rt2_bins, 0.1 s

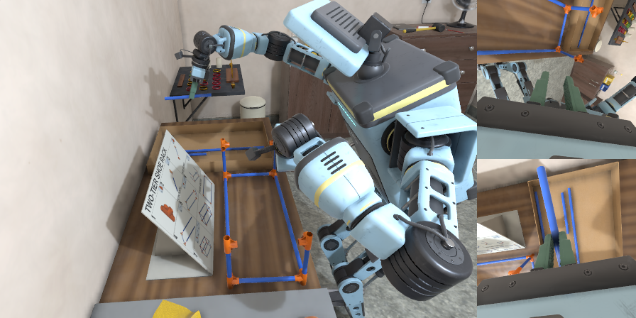R 677 -316 312, 34 3 -94, 8 -100 0, 11. L 391 164 313, 1 -71 -71, 0 -71 71, 26. Base. Camera 508 855 770, 0 -83 -55, -100 3 -3

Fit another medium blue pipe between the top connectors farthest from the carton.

0 128 128 128 128 128 128 254 128 128 128 128 128 128 194 128 142 128
